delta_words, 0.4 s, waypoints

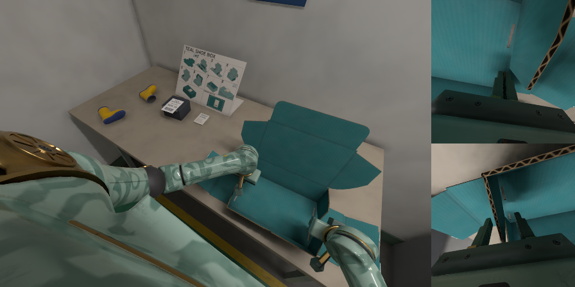R 349 616 153, 26 87 42, -86 1 52, 48. L 115 645 346, 11 98 19, -86 0 51, 3. Base. Head 35 50. Camera 1456, 0 77 64, 100 0 0

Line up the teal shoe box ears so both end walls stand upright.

R right 10 down 25 away 22 tipnear 7 tipleft 4 close 6 L down 2 tipaway 0 open 3 B500500500
